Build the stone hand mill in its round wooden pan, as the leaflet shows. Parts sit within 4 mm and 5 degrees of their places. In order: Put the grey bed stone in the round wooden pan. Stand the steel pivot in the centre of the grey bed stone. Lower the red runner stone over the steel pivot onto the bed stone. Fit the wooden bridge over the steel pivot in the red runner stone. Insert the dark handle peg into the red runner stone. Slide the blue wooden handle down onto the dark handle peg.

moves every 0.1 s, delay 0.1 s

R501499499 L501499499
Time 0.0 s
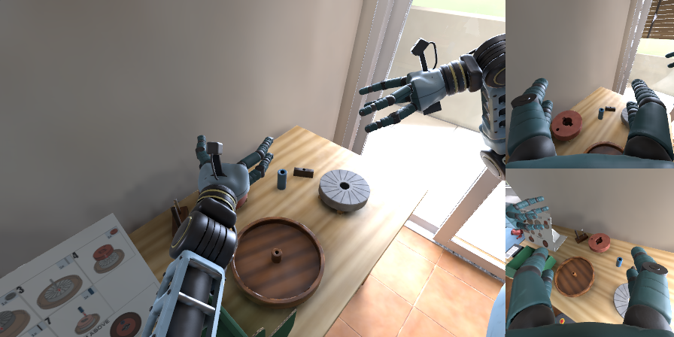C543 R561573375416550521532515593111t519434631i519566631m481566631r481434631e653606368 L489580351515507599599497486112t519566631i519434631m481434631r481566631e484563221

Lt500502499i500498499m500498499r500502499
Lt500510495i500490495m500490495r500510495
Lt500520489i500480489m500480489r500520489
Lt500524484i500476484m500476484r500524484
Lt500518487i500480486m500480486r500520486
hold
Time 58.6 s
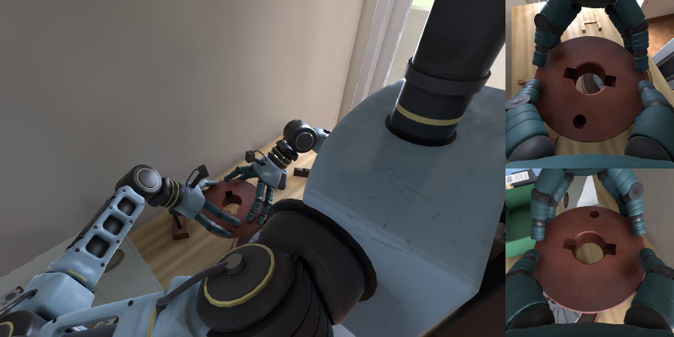C543 R491632364433568470460501592111t519425625i519575626m481578624r481422624e602618383 L477631358563571531544500410112t519573627i519426627m481423625r481577625e437583265

B495500488
B495500491
B496500494
hold
hold
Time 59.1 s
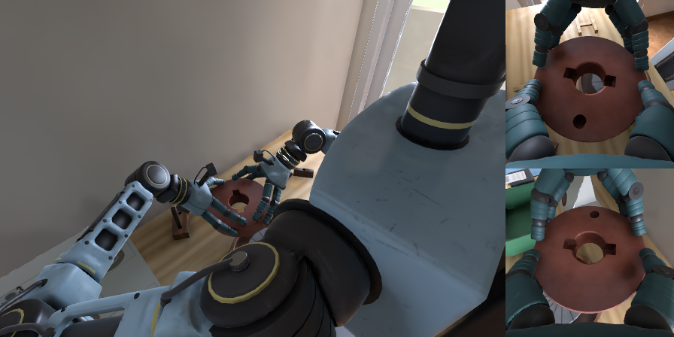C543 R495632365432568473463501593111t519425625i519575626m481578624r481422624e606618380 L481631359564571529541500409112t519573627i519426627m481423625r481577625e437583267

B500500499
B499501497
B498501494
B496500493
B495500492
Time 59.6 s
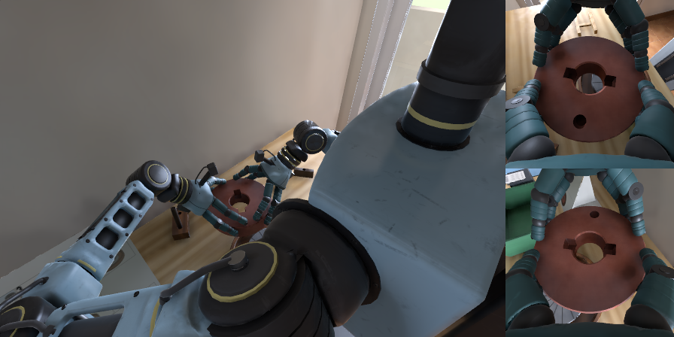C543 R495632365431568473464501593111t519425625i519575626m481578624r481422624e607618379 L481631359565571528540500408112t519573627i519426627m481423625r481577625e437583268

B495501490
B495501488
B494501487
B493500487
B493501485
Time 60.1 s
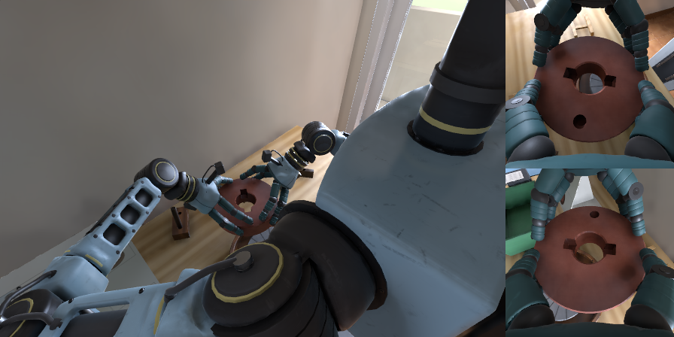C543 R500632365430568476468501595111t519425625i519575626m481578624r481422624e612618374 L485631360566571525536500407112t519573627i519426627m481423625r481577625e438583271

B492501484
B492501483
B491501483
B491501482
B491501482
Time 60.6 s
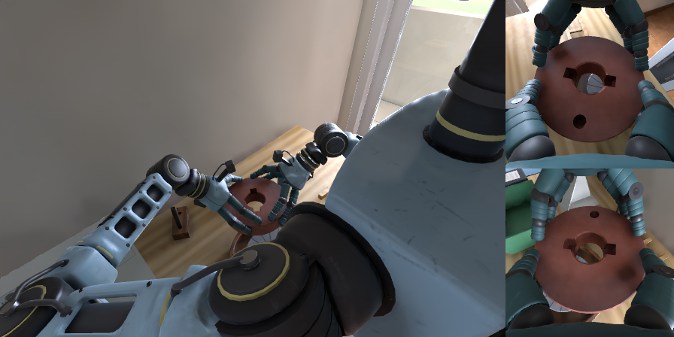C543 R506632365429568480473501596111t519425625i519575626m481578624r481422624e618618369 L491631360567571522531500405112t519573627i519426627m481423625r481577625e439583274

B491501482
B491501481
B491501481
B491501482
B491501483
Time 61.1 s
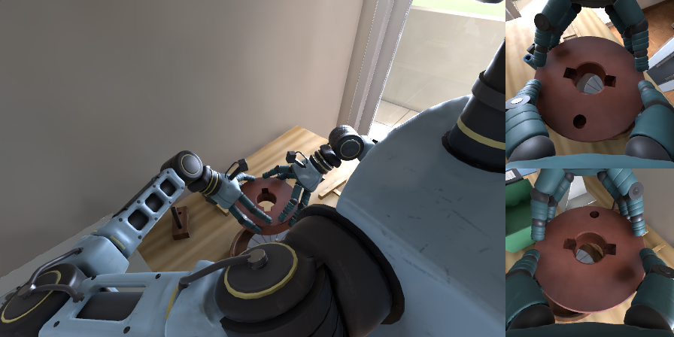C543 R514632364428568485480501598111t519425625i519575626m481578624r481422624e627618359 L499631361568571517524500403112t519573627i519426627m481423625r481577625e441583279

B492501483
B492501484
B493501485
B493501486
B494501487
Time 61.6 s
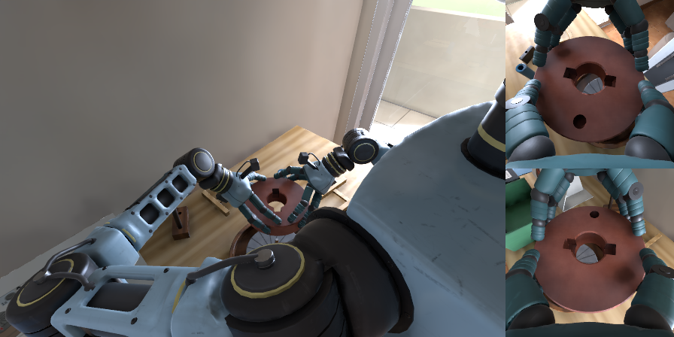C543 R520632363427568489486501599111t519425625i519575626m481578624r481422624e632618353 L505631361569571513519500402112t519573627i519426627m481423625r481577625e442583281

B494501489
B495500490
B496500491
B497500493
B497501495
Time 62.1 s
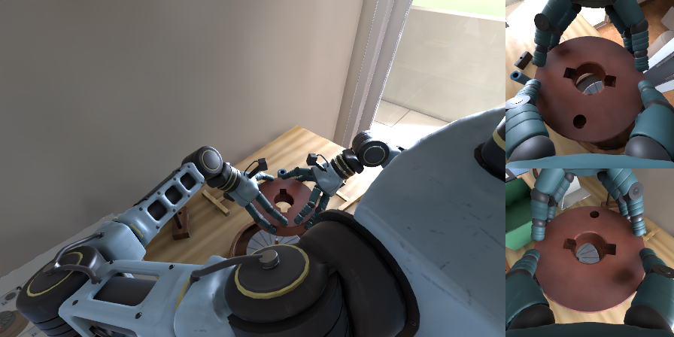C543 R525632362427568492490501599111t519425625i519575626m481578624r481422624e636618347 L510631360570571510515500401112t519573627i519426627m481423625r481577625e443583284

B498500497
hold
B499500498
B498501496
B496501492
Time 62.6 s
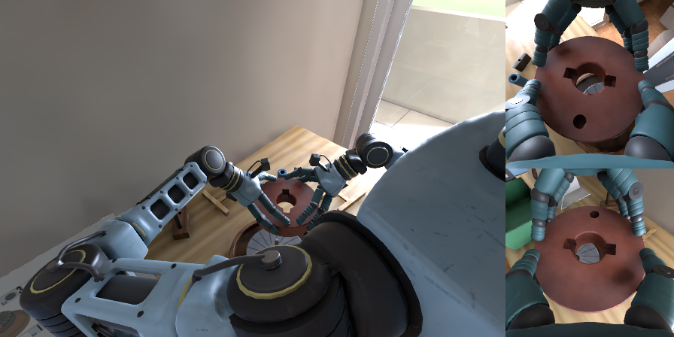C543 R526632362427568493491501600111t519425625i519575626m481578624r481422624e637618346 L510631360570571510514500401112t519573627i519426627m481423625r481577625e443583284

B495500489
B494500487
B493501485
B492501483
B491501483
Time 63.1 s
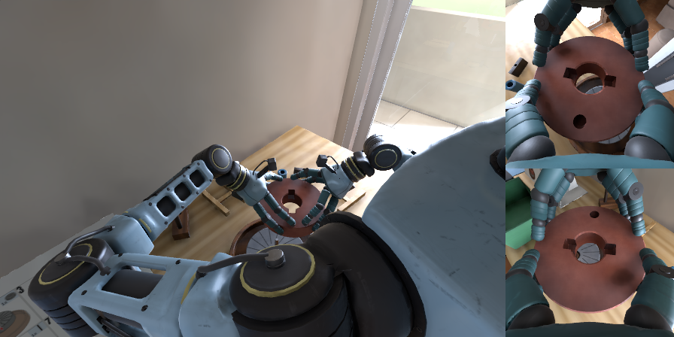C543 R531632361426568496495501600111t519425625i519575626m481578624r481422624e641618339 L515631360570571507510500400112t519573627i519426627m481423625r481577625e445583287

B492501484
B493501486
B494501488
B495500491
B497500494
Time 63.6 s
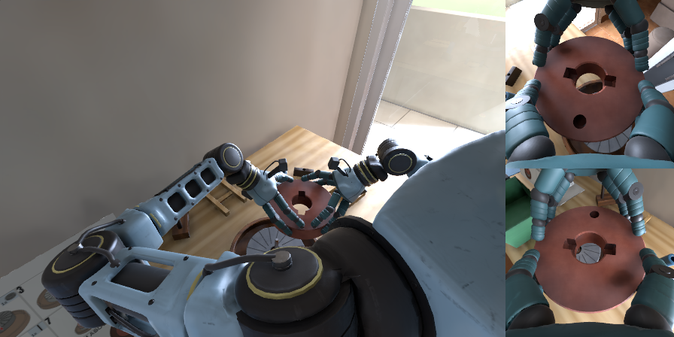C543 R536632359426568500500501600111t519425625i519575626m481578624r481422624e645618333 L521631359570571503505500400112t519573627i519426627m481423625r481577625e447583289

hold
hold
hold
hold
hold
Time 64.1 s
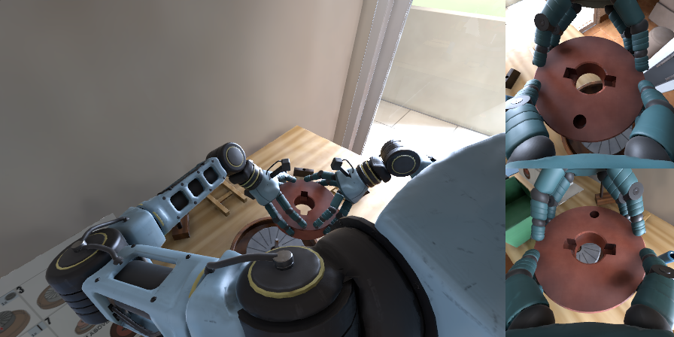C543 R537632359426568500501501600111t519425625i519575626m481578624r481422624e646618331 L522631359570571502504500400112t519573627i519426627m481423625r481577625e447583290

hold
R493496497501501501500 L508497496
R490497495501503501500 L504498495500502500500
R482500490501506501500 L497500491500505500500
R474502484500509501500 L489502488500509499500
R465505478500513501500 L480505483500512499500
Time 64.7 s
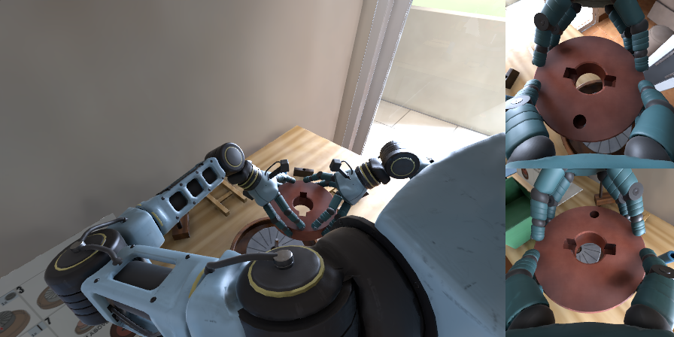C543 R535633357427568503505500600111t519425625i519575626m481577624r481422624e643620329 L519632357570572500500500400112t519573627i519426627m481423625r481576625e447582289

R459506474500516501500 L474507480500515499500
R458507474501516502500 L474508480500515499500
R462507477501514502500 L478509481499513499500
R472508484501510501500 L488510486499510499500
R481508490500507501500 L497511490
